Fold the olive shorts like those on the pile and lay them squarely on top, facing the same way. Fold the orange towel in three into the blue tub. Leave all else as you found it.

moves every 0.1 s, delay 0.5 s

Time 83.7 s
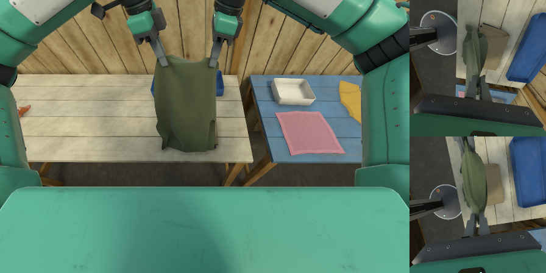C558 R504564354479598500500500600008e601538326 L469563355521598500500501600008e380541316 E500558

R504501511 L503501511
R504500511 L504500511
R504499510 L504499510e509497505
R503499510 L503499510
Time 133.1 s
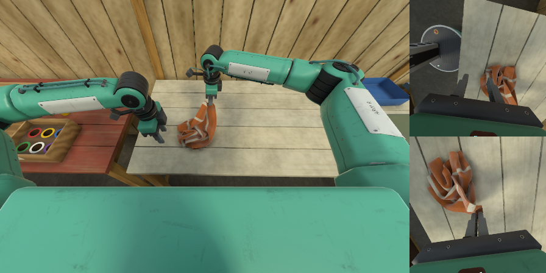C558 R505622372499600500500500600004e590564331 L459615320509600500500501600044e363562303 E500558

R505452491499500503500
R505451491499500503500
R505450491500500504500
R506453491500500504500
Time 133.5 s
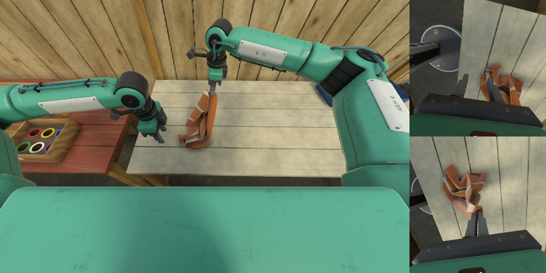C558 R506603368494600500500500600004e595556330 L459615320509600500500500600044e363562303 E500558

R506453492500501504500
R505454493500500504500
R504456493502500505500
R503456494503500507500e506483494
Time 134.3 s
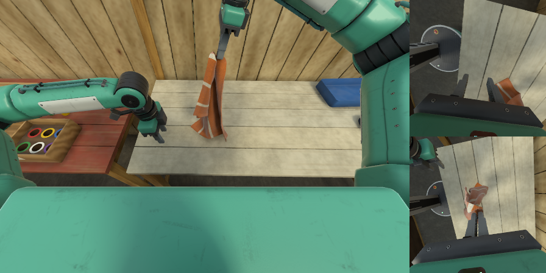C558 R510560362482598500500500600004e601539326 L459615320509600500500500600044e363562303 E500558

R503462495503500506500
R504462495503499506500
R504465496503499506500
R504466496503500506500
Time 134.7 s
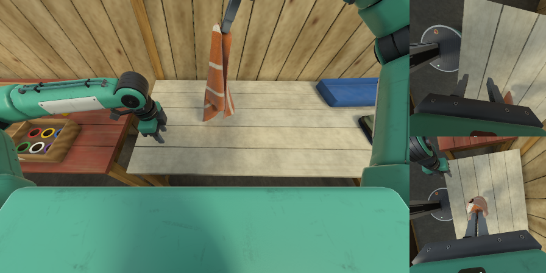C558 R512541360472596505500494600004e604531323 L459615320509600500500500600044e363562303 E500558

R503469496503500506500
R503470496503500505500
R503473497503500504500
R503474497503499504500
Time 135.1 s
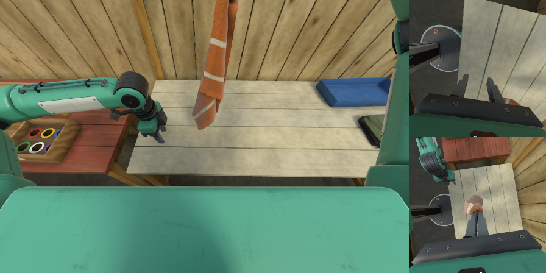C558 R513525359462592509499491600004e605525321 L459615320509600500500500600044e363562303 E500558

R502477497502499504500
R502480498502500504500
R502488498
hold
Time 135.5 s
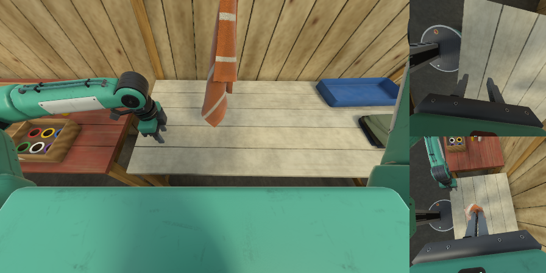C558 R514511358455589512500486599004e605521319 L459615320509600500500500600044e363562303 E500558

hold
hold
hold
hold
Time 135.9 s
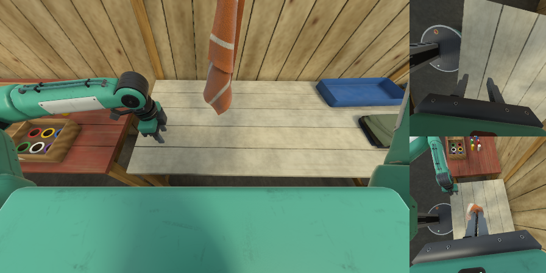C558 R515502357450586514500484599004e605517318 L459615320509600500500500600044e363562303 E500558

hold
R500500498
hold
hold
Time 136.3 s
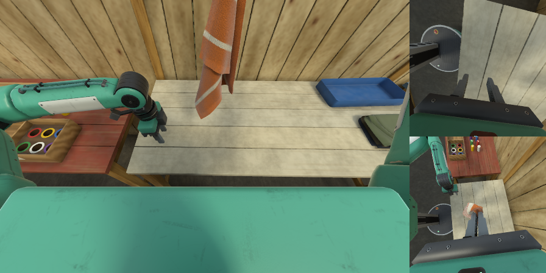C558 R515502357450586514500484599004e605517318 L459615320509600500500500600044e363562303 E500558

hold
hold
hold
hold
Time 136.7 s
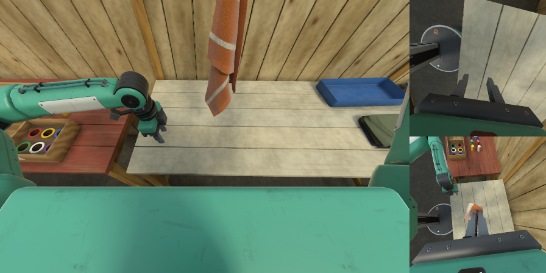C558 R515502357450586514500484599004e605517318 L459615320509600500500500600044e363562303 E500558

hold
hold
hold
hold
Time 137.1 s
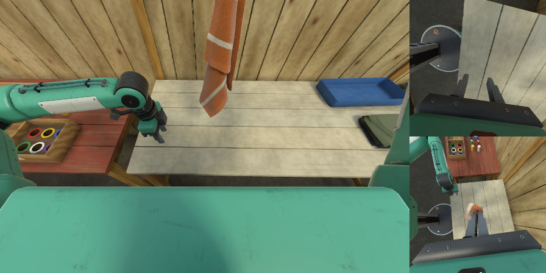C558 R515502357450586514500484599004e605517318 L459615320509600500500500600044e363562303 E500558

hold
hold
hold
hold
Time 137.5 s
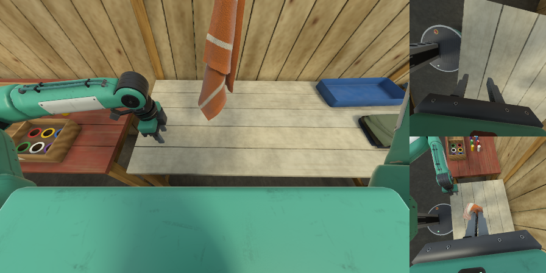C558 R515502357450586514500484599004e605517318 L459615320509600500500500600044e363562303 E500558

hold
hold
hold
hold
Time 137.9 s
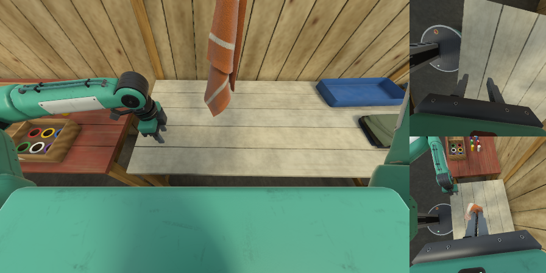C558 R515502357450586514500484599004e605517318 L459615320509600500500500600044e363562303 E500558

hold
hold
hold
hold
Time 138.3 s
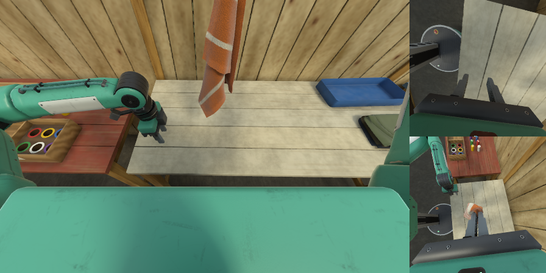C558 R515502357450586514500484599004e605517318 L459615320509600500500500600044e363562303 E500558

hold
hold
hold
hold
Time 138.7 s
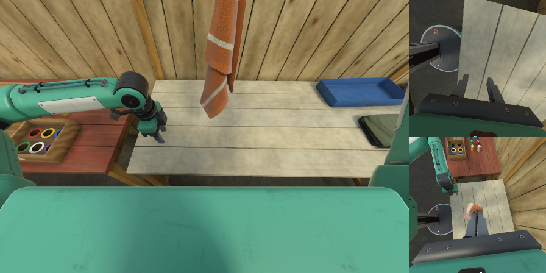C558 R515502357450586514500484599004e605517318 L459615320509600500500500600044e363562303 E500558

hold
hold
hold
hold
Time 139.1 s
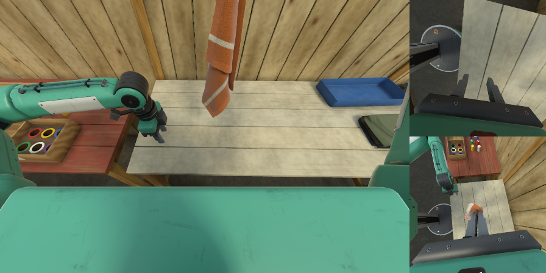C558 R515502357450586514500484599004e605517318 L459615320509600500500500600044e363562303 E500558

hold
hold
hold
hold
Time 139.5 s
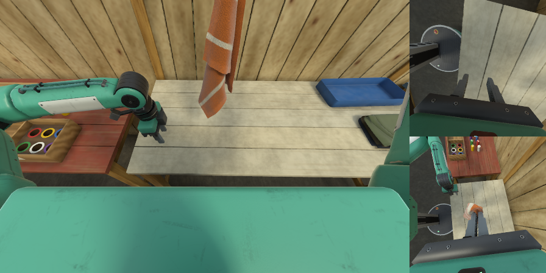C558 R515502357450586514500484599004e605517318 L459615320509600500500500600044e363562303 E500558

hold
hold
hold
hold
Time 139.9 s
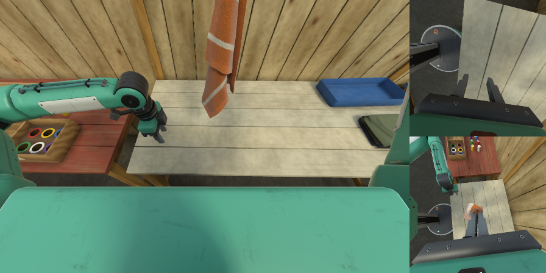C558 R515502357450586514500484599004e605517318 L459615320509600500500500600044e363562303 E500558

hold
hold
hold
hold
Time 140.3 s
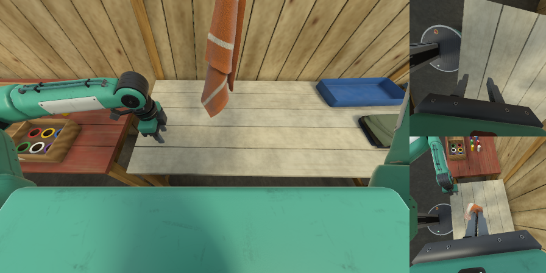C558 R515502357450586514500484599004e605517318 L459615320509600500500500600044e363562303 E500558

hold
hold
hold
hold
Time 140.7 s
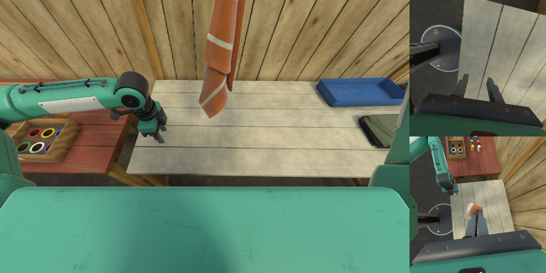C558 R515502357450586514500484599004e605517318 L459615320509600500500500600044e363562303 E500558

hold
hold
hold
hold
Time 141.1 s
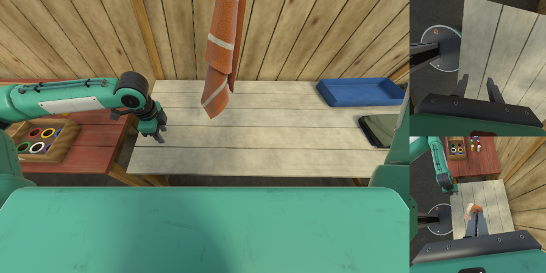C558 R515502357450586514500484599004e605517318 L459615320509600500500500600044e363562303 E500558

hold
hold
hold
hold
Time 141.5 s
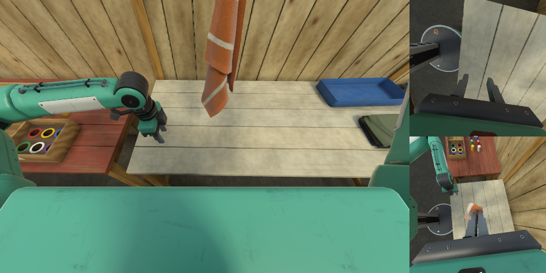C558 R515502357450586514500484599004e605517318 L459615320509600500500500600044e363562303 E500558

hold
hold
hold
hold
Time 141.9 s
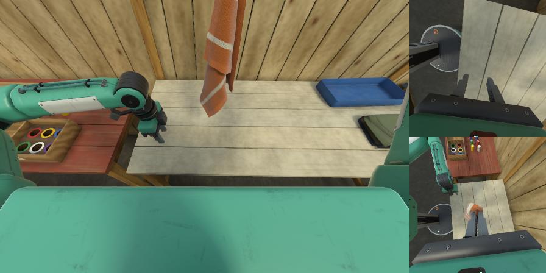C558 R515502357450586514500484599004e605517318 L459615320509600500500500600044e363562303 E500558

hold
hold
hold
hold
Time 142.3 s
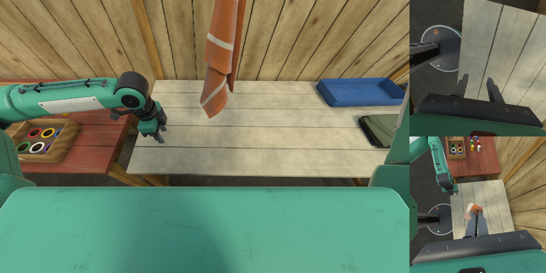C558 R515502357450586514500484599004e605517318 L459615320509600500500500600044e363562303 E500558

hold
hold
hold
hold
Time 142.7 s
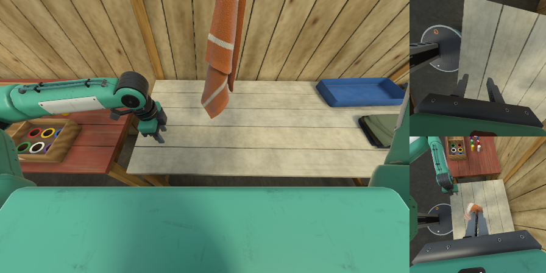C558 R515502357450586514500484599004e605517318 L459615320509600500500500600044e363562303 E500558

hold
hold
L502495502500500497500
L503490506500500493503
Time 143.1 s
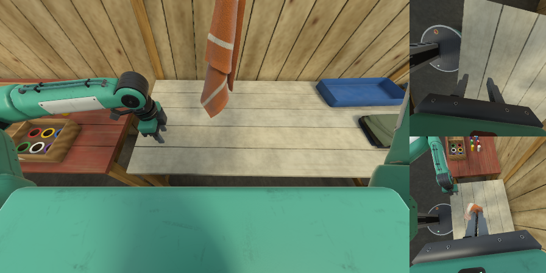C558 R515502357450586514500484599004e605517318 L459615320509600500500500600044e363562303 E500558

L504486508500500491500
L505484509500500489500
L505483511500500488500
L505482512501500487504
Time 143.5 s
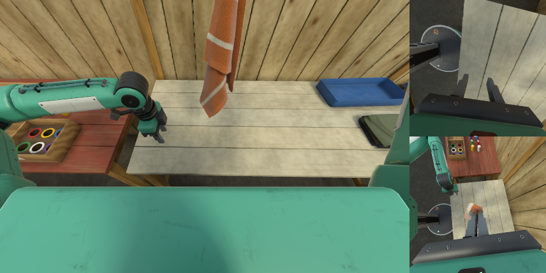C558 R515502357450586514500484599004e605517318 L459615320510599499500501600044e363562303 E500558

L506481512501500487500
L507479512500500486500
L507478513500500485500
L507477514500500484505
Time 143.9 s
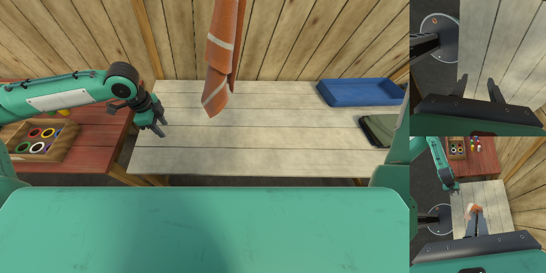C558 R515502357450586514500484599004e605517318 L461608324525597499500501600047e359562299 E500558

L507476514500500484500
L506476514500500484500
L507476514500500484500e498503496
L507475515500500483505
